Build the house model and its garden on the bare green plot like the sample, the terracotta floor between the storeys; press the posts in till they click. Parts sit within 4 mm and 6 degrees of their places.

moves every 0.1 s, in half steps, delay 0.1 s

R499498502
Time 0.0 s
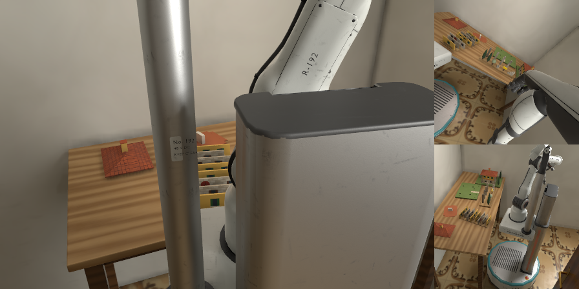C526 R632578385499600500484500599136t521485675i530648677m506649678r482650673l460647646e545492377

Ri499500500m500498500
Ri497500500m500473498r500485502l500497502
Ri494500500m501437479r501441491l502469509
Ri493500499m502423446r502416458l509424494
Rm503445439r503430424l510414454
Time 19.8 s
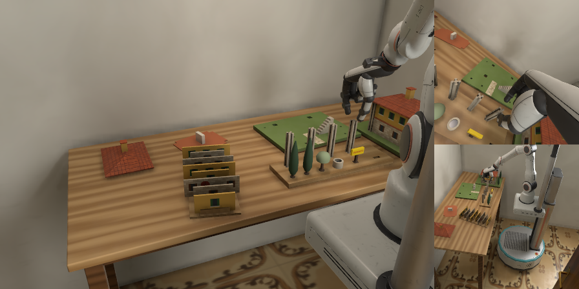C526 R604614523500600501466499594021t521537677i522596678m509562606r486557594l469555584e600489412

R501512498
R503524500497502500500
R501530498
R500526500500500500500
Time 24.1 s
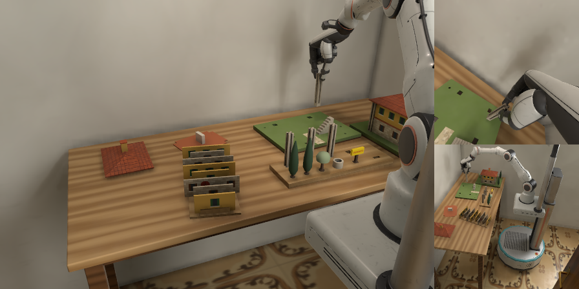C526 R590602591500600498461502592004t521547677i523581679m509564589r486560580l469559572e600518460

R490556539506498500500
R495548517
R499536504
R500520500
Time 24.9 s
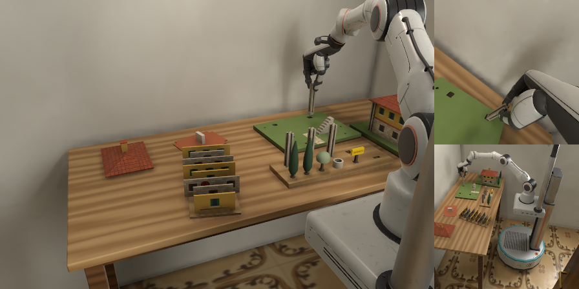C526 R589615600500600499460501592004t521547677i523581679m509564589r486560580l469559572e600533470

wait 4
Rt502508498r499501499
hold
R500498497502502501500
R500502497
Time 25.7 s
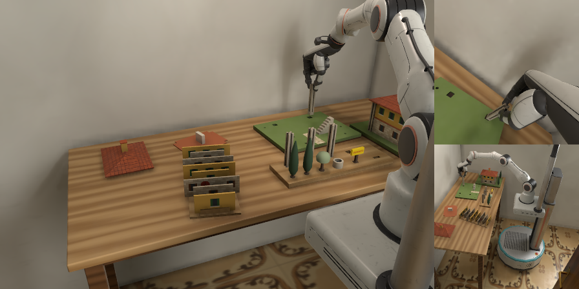C526 R589615600500600499460501592004t522547677i523581679m509564589r485561579l469559572e600533470

R500506497503504500500
R497512497503504500500
R497512497
R500510497
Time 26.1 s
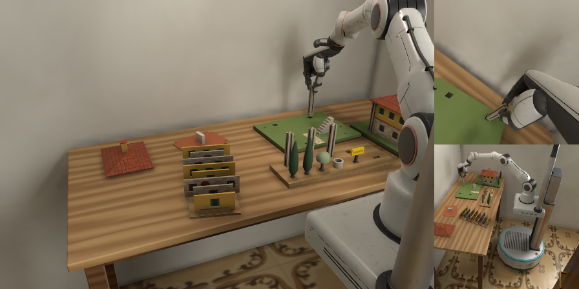C526 R588617600499600501462499593004t522547677i523581679m509564589r485561579l469559572e600531469

R500508497
R500508497
R500510497
R501510498
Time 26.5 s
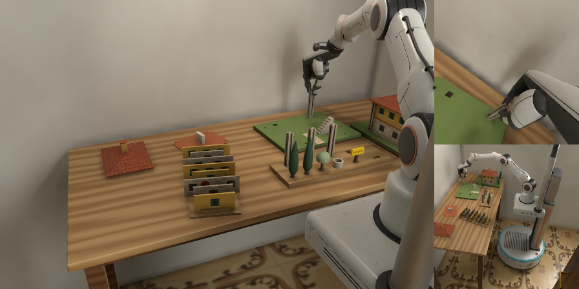C526 R588620600499600501463499593004t522547677i523581679m509564589r485561579l469559572e600532469

R501510498
hold
hold
Rt501506499i501494498
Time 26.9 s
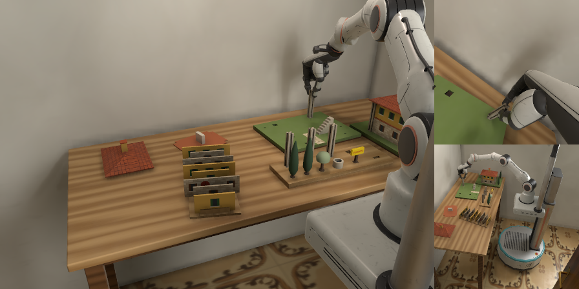C526 R588622600499600501463499593004t522547677i523581679m509564589r485561579l469559572e600533470

Rt500502499i500498499
Rt500499500i500501500
Rt500499500i500501500
Rt500498500i500502500
Rt500498500i499502500
Rt500495500i499506500m500499502r500499501l500499501
Rt500497500i499506500m500498507r500498506l501498505
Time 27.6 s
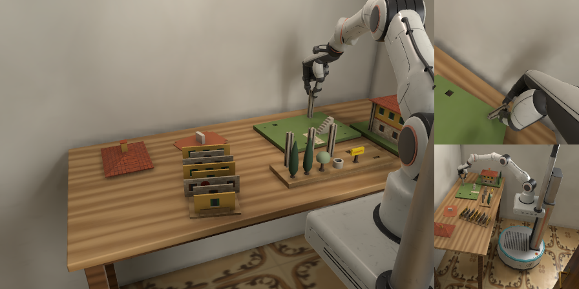C526 R588622600499600501463499593009t522544677i522584679m510564589r485561579l469559572e600533470

Rt499500500m500499506r500498505l501498504
Rt500502500m499499510r500498509l501498508
Rm499500506l501499505
Rt500501500m499501506r500499506l501500504
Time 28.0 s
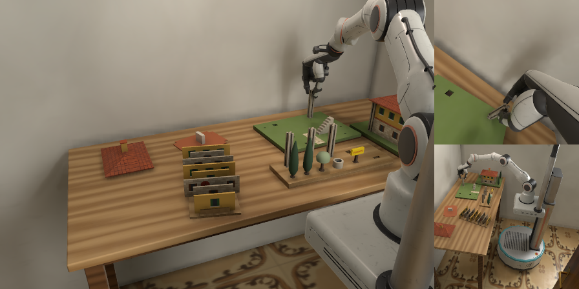C526 R588622600499600501463499593012t522543677i522590679m509562598r486558588l469556579e600533470

R500496497m500500503l501500502
R500482497m500500503r500500503l501500502
R500468497m500500503l500500502
R500466497m500500503r500500502l500500502
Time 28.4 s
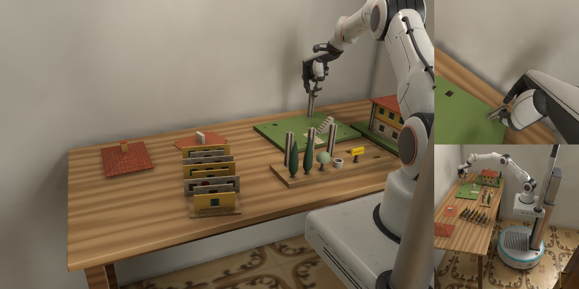C526 R588620600499600501463499593011t522543677i522590679m509562603r486557592l470556583e600532470

R500474497
R498482499
R498488499
R500492497
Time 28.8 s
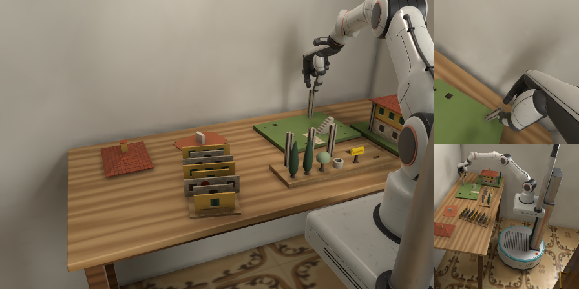C526 R588615600499600501463499593011t522543677i522590679m509562605r486557594l469556584e600531469

hold
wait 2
Rt500505500i501493500
hold
Rt500505500i501493500
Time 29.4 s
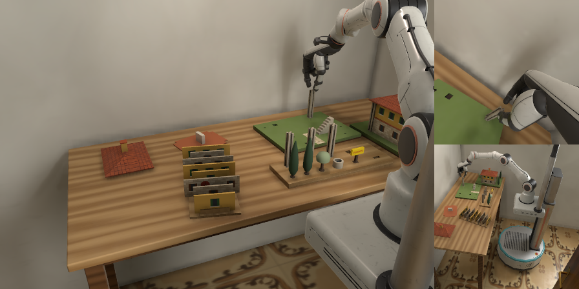C526 R588614600499600501463499593009t522544677i522589679m509562605r486557594l469556584e600530469

Rt499505500i500494500
Rt500504500
Rt500505500i500497499
Rt500504499i501495498r500500499l501500500
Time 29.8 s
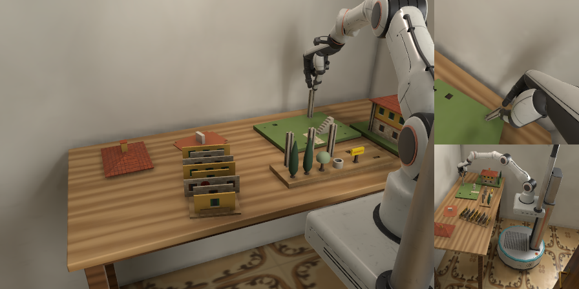C526 R588614600499600501463499593000t521551677i523580679m509562605r486557594l469556584e600530469

Rt500502500i500500499r501500500
Ri500501500
hold
Ri500501501r499500500
R500500500
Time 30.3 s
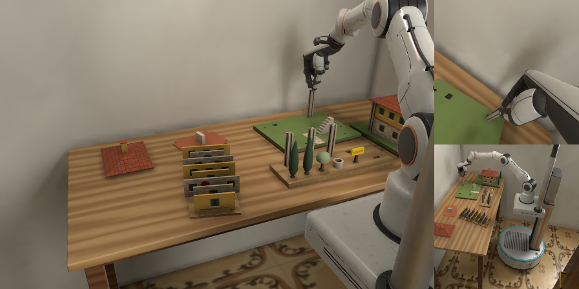C526 R588614600499600501463499593000t521554677i523578678m509562605r487557594l470556584e600530469

R500502500497502500500
R498508499
R497512497500500500500
R498514499
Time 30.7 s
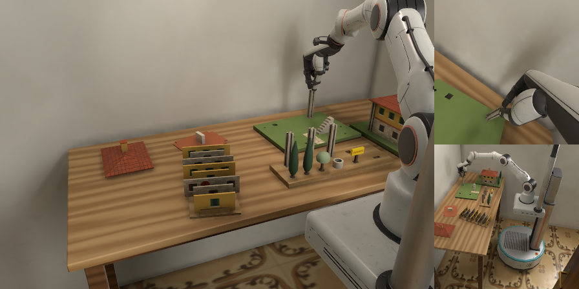C526 R588616600499600499463500593000t521554677i523579679m509562605r486557594l470556584e600532469

R500520497
R500528497
R498534496
Ri500499499
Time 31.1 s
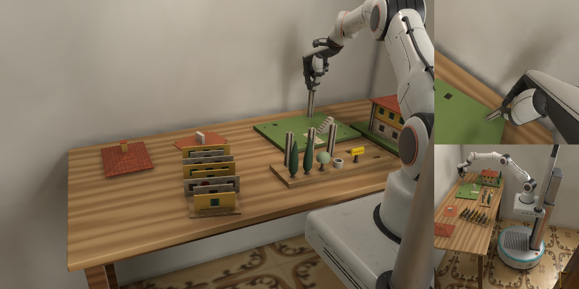C526 R588617600499600501463499593000t521555676i523580679m509562605r486557594l470556584e600532470

Rt500498501
hold
Rt500497501i500498500
R501522496
R501504496
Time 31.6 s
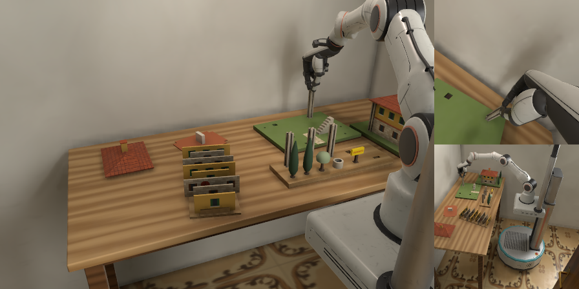C526 R588617600500600501463499593000t521556676i523580678m509562605r486557594l470556584e599533470

R500490497t500497501
R500480497t500498501
R500476497
R501478496t501501500i500501500
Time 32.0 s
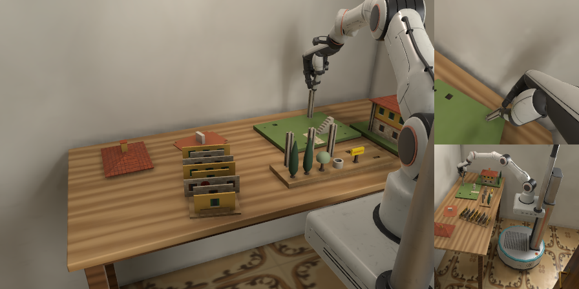C526 R588614600499600500463500593000t521552677i523578678m509562605r486557594l470556584e600532469

R500488497
Rt500502499
hold
R500498497
hold
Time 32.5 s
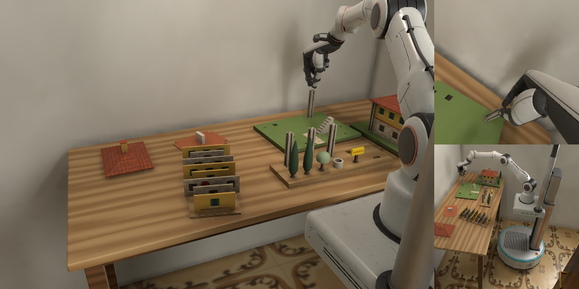C526 R588613600499600500463500593000t521554676i523579678m509562605r486557594l470556584e600531469

hold
hold
hold
R500496497
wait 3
R500496473t500494500i499505500
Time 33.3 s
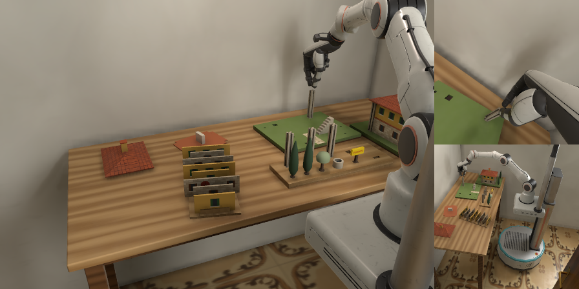C526 R588612600499600500463500593000t521554676i523579678m509562605r486557594l470556584e600531469

R498492448t500489500i499511500
R499484422t500484500i498515500
R498484405i499513500
R496486393
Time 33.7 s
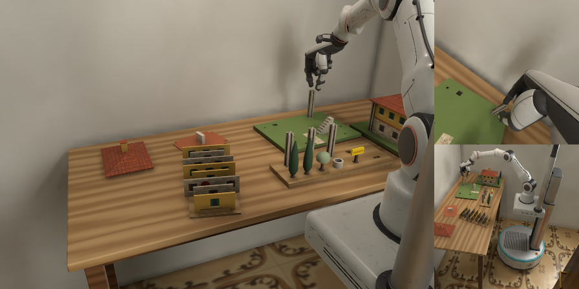C526 R588611587499600501463499593013t521542676i522591678m509562606r486557594l470556584e599519461

R496486390t500497500
R497488388496500499500
R497488388
R495490387494500500500
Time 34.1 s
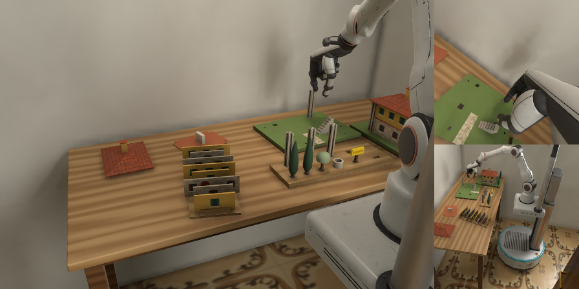C526 R587608564500600501464499593020t521537676i522596678m509562606r486557594l470556584e598502442

R496492390
R496496390494500500500
R496498390
R496504390496500499500
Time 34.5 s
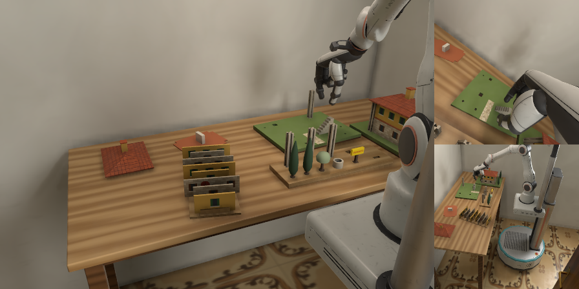C526 R587607539499600500465500594021t521537676i522596678m509562606r486557594l470556584e597492423

R496510398498500499500
R497520418
R499524441
R501524466497500500500
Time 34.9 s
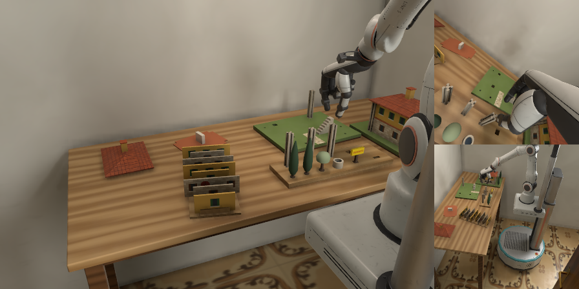C526 R586610519500600501465499594021t521537676i522596678m509562606r486557594l470556584e595488405

R500520484
R500514494
R501508498
R500504500
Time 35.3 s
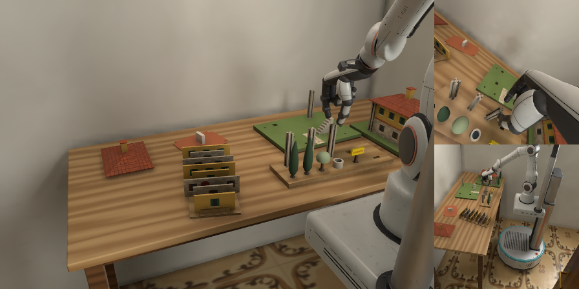C526 R586614516500600500465500594021t521537676i522596678m509562606r486557594l470556584e595487404

hold
hold
hold
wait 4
R502514501
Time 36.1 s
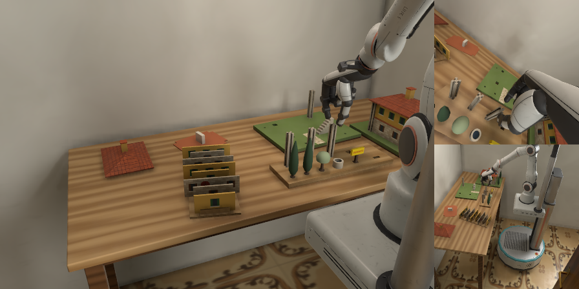C526 R586614516500600500465500594021t521537676i522596678m509562606r486557594l470556584e595487404

R502530501
R500532500500502500500
R500524500
R500512497
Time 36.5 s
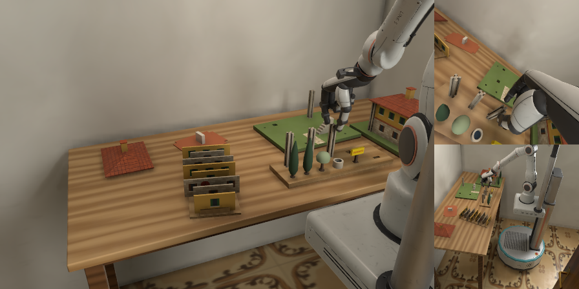C526 R586620516500600500466500594021t521537676i522596678m509562606r486557594l470556584e596488408

R500504497
hold
hold
Rt501505500i500495500
hold
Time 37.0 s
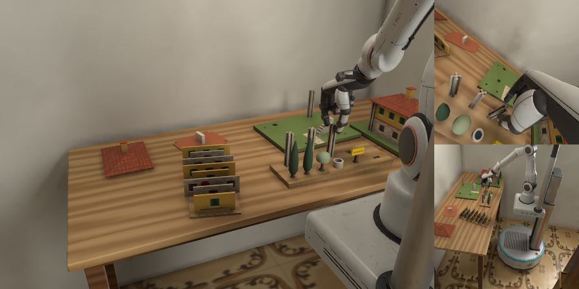C526 R586621516500600500466500594021t521537676i522596678m509562606r486557594l470556584e596488409

Rt500505500i500495500
Rt500504500i500495500
Rt500503500i500495500
Rt500503500i500495500
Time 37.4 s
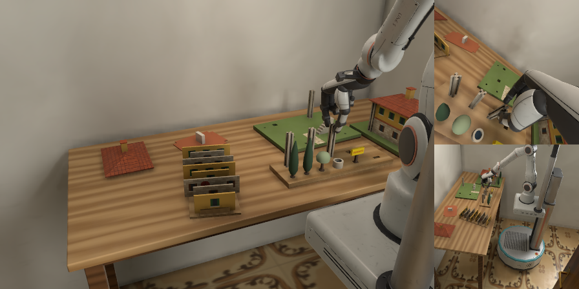C526 R586621516500600500466500594011t522543676i522589678m509562605r486557594l470556584e596488409

Rt500504500i501494500
Ri501495500
Rt500504500i501494500
Rt500501499i500498499
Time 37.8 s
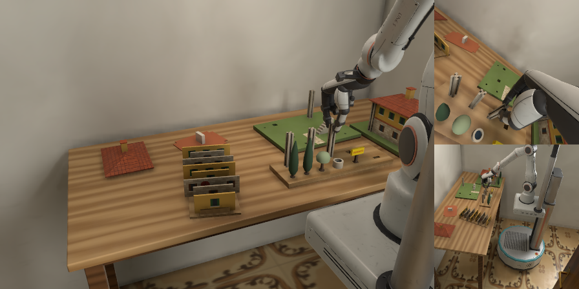C526 R586621516500600500466500594005t522546677i523583679m509562605r486557594l470556584e596488409

Rt500505499i500495498m500500498r500500498l500500499
Rt500508498i500493497m500499495r500500496l501500496
R501494498r500500496
R500482500i501493498m500500495r500500496l501501496
R500468500t501507498m500500495r500500496l501501496
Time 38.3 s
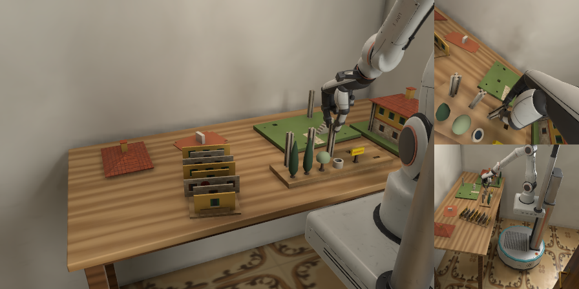C526 R586620516500600500466500594003t521547676i522582678m509561601r486557590l470556581e596488409

R499458502r500501496
R491446513m500500496r500501496l500501497
R480434535497498500500m500500496r500501496l500501497
R469438560
